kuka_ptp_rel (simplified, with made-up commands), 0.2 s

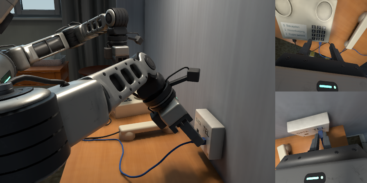R joints 109 57 -101 111 -117 74 69, 541 -268 81, 63 -13 -76, -19 -98 0, 14. L joints 107 28 -83 91 106 -104 69, 441 100 132, 1 0 -100, 5 -100 0, 60. Torso joints 308. Base. Camera 273 -698 347, 27 91 -30, 96 -29 0

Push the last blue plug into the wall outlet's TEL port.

R: PTP_REL {A1 -0.03, A2 -0.11, A3 0.03, A4 -0.34, A5 0.37, A6 0.02, A7 -0.28}
R: GRIP(31.8)
L: PTP_REL {A1 -0.04, A2 -0.09, A3 -0.04, A4 -0.16, A5 -0.03, A6 0.00, A7 -0.08}
